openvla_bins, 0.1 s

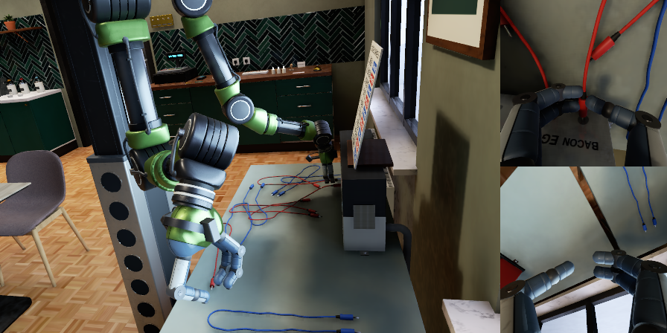R -53 197 567, 25 93 27, 64 -37 68, 24, tips 0 -21 129, 12 20 130, -12 20 131. L 335 64 1516, 20 95 23, 27 -28 92, 4, tips 0 11 126, 12 -9 130, -12 -11 130. Base. Camera 679, -11 -93 -36

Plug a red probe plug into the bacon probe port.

128 128 128 128 128 128 50 128 128 128 128 128 128 128 128 128 126 128 129 128 128 128 0 128 128 128 128 128 128 128 128 128 128 128 128
